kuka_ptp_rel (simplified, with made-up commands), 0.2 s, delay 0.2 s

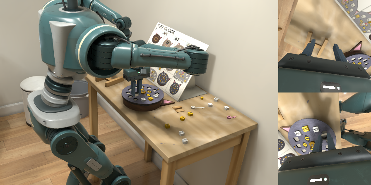R joints 85 30 -101 133 -102 83 15, 274 -75 862, 0 -1 -100, -100 1 0, 17. L joints 103 55 -116 124 -92 73 -88, 367 214 879, -1 0 -100, 42 -91 0, 60. Torso joints 363. Base. Camera -382 -1105 1519, 48 74 -47, 85 -53 4

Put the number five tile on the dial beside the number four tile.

R: PTP_REL {A1 -1.53, A2 0.05, A3 -1.10, A4 -0.95, A5 -1.88, A6 -1.09, A7 -0.13}
R: GRIP(10.0)
